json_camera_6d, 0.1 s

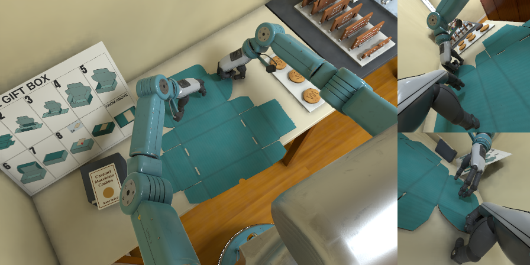R 102 -184 1066, -2 42 91, -100 6 -5, 3, tips 17 21 106, 20 35 72, 6 43 75. L -24 -97 998, 6 41 91, -68 69 -26, 82, tips 12 -4 125, 21 -99 126, 3 -102 127. Base. Camera 900, -6 -41 -91
{"right": {"position": [0.102, -0.184, 1.066], "rotation": [0.074, 0.907, -0.415, -0.997, 0.059, -0.049], "gripper": 0.003, "thumb": [0.017, 0.021, 0.106], "index": [0.020, 0.035, 0.072], "middle": [0.006, 0.043, 0.075]}, "left": {"position": [-0.024, -0.097, 0.998], "rotation": [0.730, 0.604, -0.319, -0.680, 0.686, -0.258], "gripper": 0.082, "thumb": [0.012, -0.004, 0.125], "index": [0.021, -0.099, 0.126], "middle": [0.003, -0.102, 0.127]}, "base": [0.000, 0.000, 0.000]}

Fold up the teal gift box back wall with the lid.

{"right": {"position": [0.103, -0.185, 1.067], "rotation": [-0.024, 0.912, -0.410, -1.000, -0.030, -0.009], "gripper": 0.003, "thumb": [0.017, 0.021, 0.106], "index": [0.019, 0.036, 0.072], "middle": [0.006, 0.044, 0.075]}, "left": {"position": [0.007, -0.069, 0.979], "rotation": [0.654, 0.672, -0.347, -0.754, 0.618, -0.223], "gripper": 0.090, "thumb": [0.015, 0.005, 0.124], "index": [0.021, -0.099, 0.125], "middle": [0.004, -0.100, 0.126]}, "base": [0.000, 0.000, 0.000]}
